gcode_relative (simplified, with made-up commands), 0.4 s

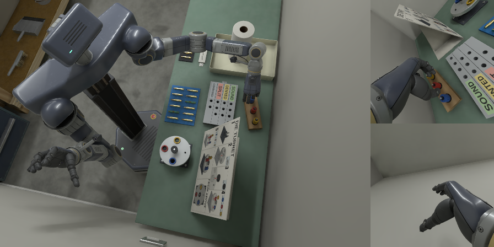R 350 -302 616, 83 -26 50, -52 -1 85, 96, tips 15 -12 123, 21 106 124, 4 106 125, -13 107 122, -28 104 102. L 524 452 147, 10 4 -99, -48 88 -2, 40, tips 15 -19 125, 23 -74 126, 6 -74 125, -10 -40 66, -22 -39 60. Base. Camera 700 -117 1271, -26 21 -94, 75 66 -6

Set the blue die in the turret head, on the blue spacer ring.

T2 G91 G1 X14.1 Y42.9 Z-32.6 A-2.1 B5.2 C9.8 S40.2
